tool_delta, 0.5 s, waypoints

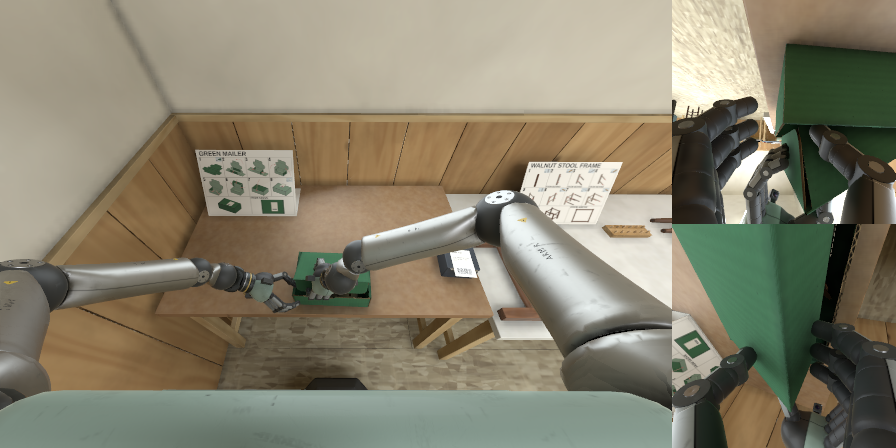R -65 728 344, -33 86 39, -3 40 -92, 51, tips 0 -36 145, 23 33 147, 0 33 147, -23 33 146. L -145 773 312, 77 63 3, 0 -4 100, 49, tips 0 34 145, 23 -33 146, 0 -33 146, -23 -33 147. Base. Head 0 52. Camera 1648, 0 78 62, 100 0 0

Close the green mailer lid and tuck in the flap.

R507533508516500495498t500502499i500494500m500500500r500500500 L504498442506504493503t500502501i500501500m500500500r500500500 B500500500 E500499
